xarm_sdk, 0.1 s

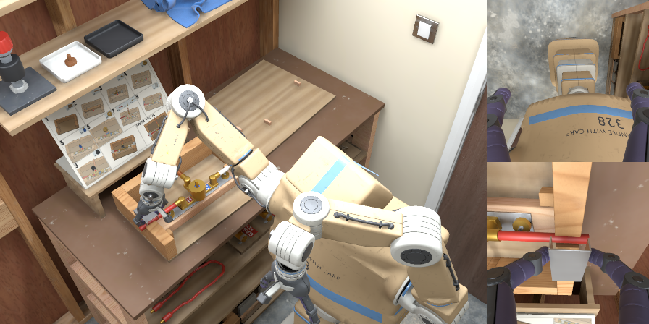R 253 -543 151, -1 -33 -94, 100 -4 0, 36, tips 0 -25 145, 0 27 146. L 279 44 396, 0 0 -100, 0 -100 0, 126, tips 0 75 146, 0 -74 147. Base. Camera 702 382 1446, -46 -50 -74, -70 71 -4
right.set_servo_cartesian([253.1, -543.1, 150.5, 180.0, 19.1, 87.6])
right.set_gripper_position(241)
right.move_thumb(0.0, -25.1, 145.3)
right.move_index(0.0, 27.2, 146.2)
left.set_servo_cartesian([278.9, 43.9, 395.7, -179.9, 0.1, 0.0])
left.set_gripper_position(850)
left.move_thumb(0.0, 74.6, 146.0)
left.move_index(0.0, -74.1, 146.5)
base.move(0.0, 0.0, 0.0)

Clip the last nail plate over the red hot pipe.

right.set_servo_cartesian([252.8, -543.2, 133.2, 180.0, 23.3, 87.6])
right.set_gripper_position(142)
right.move_thumb(0.0, 7.0, 131.2)
right.move_index(0.0, -21.6, 118.2)
left.set_servo_cartesian([279.3, 44.0, 395.6, -179.9, 0.1, 0.0])
base.move(0.3, 0.1, 0.0)
